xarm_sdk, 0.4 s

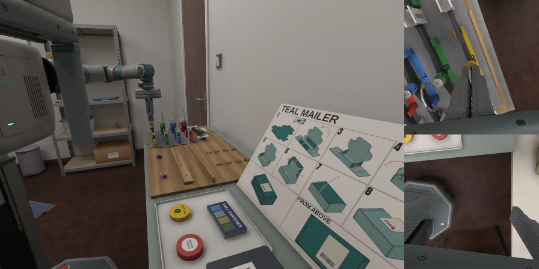R 456 -392 277, 0 0 -100, 0 -100 0, 128. L 379 489 130, 0 0 -100, -100 -1 0, 3. Base. Camera 612 -589 352, 5 96 -29, 100 -6 -3
right.set_servo_cartesian([456.3, -392.1, 276.9, -179.9, 0.1, 0.0])
right.set_gripper_position(850)
left.set_servo_cartesian([378.7, 489.1, 130.0, -179.8, -0.1, -89.5])
left.set_gripper_position(21)
base.move(0.0, 0.0, 0.0)

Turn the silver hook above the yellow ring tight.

right.set_servo_cartesian([456.5, -392.0, 276.9, -179.9, 0.2, 0.0])
left.set_servo_cartesian([379.4, 489.0, 129.0, -179.8, 0.0, -145.2])
left.set_gripper_position(0)
base.move(0.0, -0.1, 0.0)
